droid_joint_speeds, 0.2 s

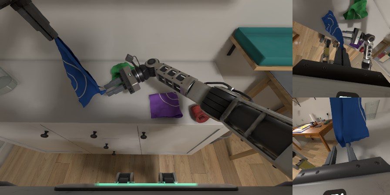R joints 53 0 -64 47 126 -71 -95, 429 156 898, -40 89 -22, 91 41 0, 30. L joints 130 58 -114 98 126 -87 57, 424 245 1130, 0 -30 -95, 33 -90 28, 2. Torso joints 423. Base. Head 0 54. Camera 113 0 1286, 58 0 -81, 0 -100 0

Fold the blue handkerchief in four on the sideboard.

[-0.03, -0.10, -0.01, -0.04, -0.04, 0.07, 0.00, 0.73, 0.00, 0.00, 0.00, 0.00, 0.00, 0.00, 0.00, 1.00, 0.000, 0.000, 0.000, 0.00, 0.00, 0.00]
